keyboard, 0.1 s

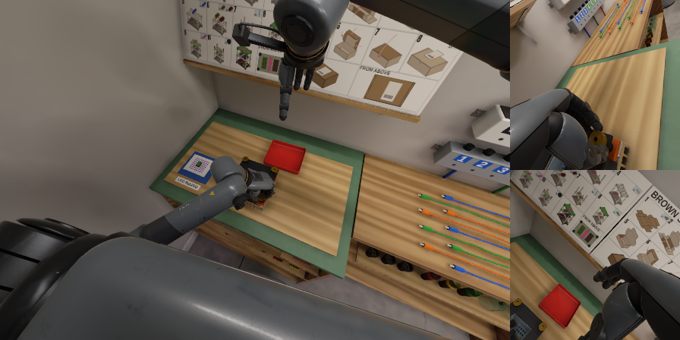R 77 261 378, 0 100 0, 27 0 96, 96, tips 17 -13 122, 29 106 123, 6 107 125, -18 107 121. L 26 612 298, 1 100 -1, -92 0 -38, 19, tips 17 -28 123, 25 -63 124, 6 -63 124, -14 -42 56. Base. Head 16 56. Camera 714, 0 83 56, 100 0 0

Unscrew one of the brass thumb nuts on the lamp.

L> f1 w1 q12 x15 thumb 0 -2 -1 middle 0 1 0
